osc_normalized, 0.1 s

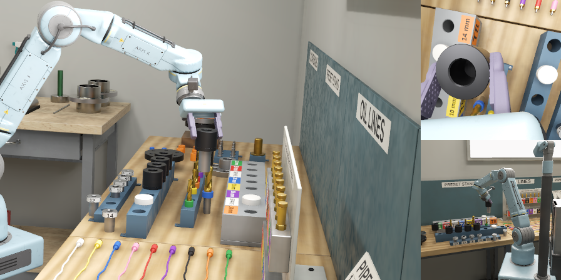R 365 -428 243, -39 -51 -77, -80 60 1, 53. Base. Camera -975 -1392 563, 81 56 -20, 57 -82 6

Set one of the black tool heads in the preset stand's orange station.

[0.012, -0.136, -0.031, 0.000, 0.000, 0.000, -0.21, 0.000, 0.000, 0.000]
